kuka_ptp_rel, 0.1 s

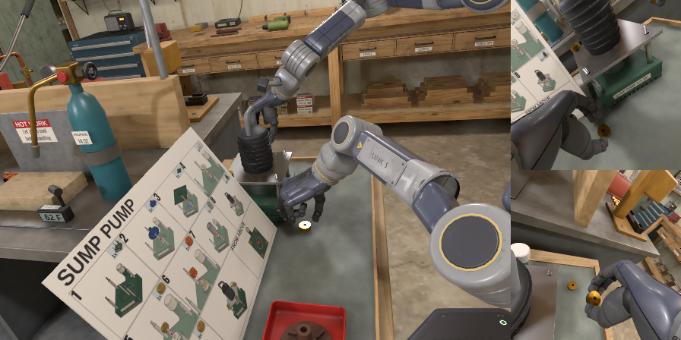R joints 45 86 -108 88 46 -66 98, 584 -260 133, 6 8 -99, 80 -60 0, 19, tips 15 28 124, 24 61 125, 6 63 125, -10 41 57, -22 42 51. L joints 25 47 -91 92 15 -68 68, 487 -12 50, -1 -10 -99, -99 12 -1, 33, tips 15 -23 125, 23 -71 125, 6 -71 125, -10 -40 66, -21 -39 60. Torso joints 604. Base. Camera 441 638 546, 18 -85 -49, -98 -12 -15

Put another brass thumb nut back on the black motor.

R: PTP_REL {A1 -2.31, A2 -0.05, A3 1.34, A4 1.10, A5 0.58, A6 -5.68, A7 4.88}
R: GRIP(4.4)
L: GRIP(33.2)
